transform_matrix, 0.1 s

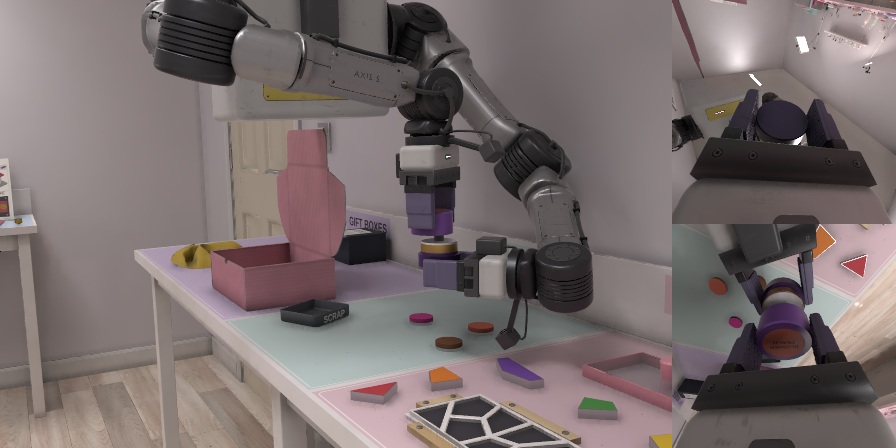R 414 28 1035, 1 0 -100, 55 -84 0, 59. L 425 34 960, -79 -61 0, 61 -79 0, 58. Base. Camera 1272 -516 1165, -90 41 -13, 42 91 -3
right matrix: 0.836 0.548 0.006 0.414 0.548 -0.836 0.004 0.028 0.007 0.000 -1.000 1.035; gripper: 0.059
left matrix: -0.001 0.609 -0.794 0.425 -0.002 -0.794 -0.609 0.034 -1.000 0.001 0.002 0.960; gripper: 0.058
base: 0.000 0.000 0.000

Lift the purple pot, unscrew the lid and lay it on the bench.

right matrix: 0.906 0.423 0.000 0.379 0.423 -0.906 -0.004 0.010 -0.002 0.004 -1.000 1.039; gripper: 0.049
left matrix: -0.002 0.609 -0.793 0.425 -0.003 -0.793 -0.609 0.034 -1.000 0.001 0.003 0.960; gripper: 0.048
